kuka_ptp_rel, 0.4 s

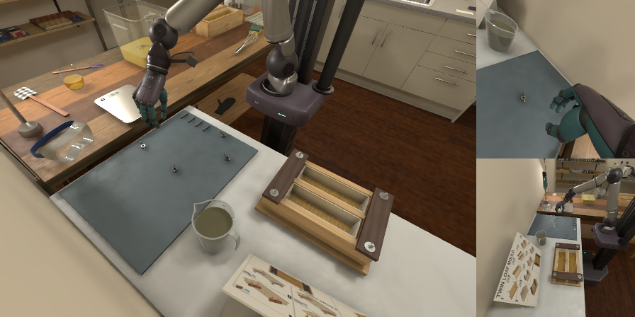R joints 35 20 7 102 39 36 -70, 531 -159 155, 0 0 -100, 97 24 0, 27, tips 15 26 125, 24 68 126, 6 68 125, -10 40 65, -22 39 59. Torso joints 662. Base. Camera 848 344 625, -55 -35 -76, -59 81 5

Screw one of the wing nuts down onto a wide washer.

PTP_REL {A1 1.90, A2 9.89, A3 -0.43, A4 -5.05, A5 2.04, A6 -6.60, A7 0.30}
GRIP(27.6)
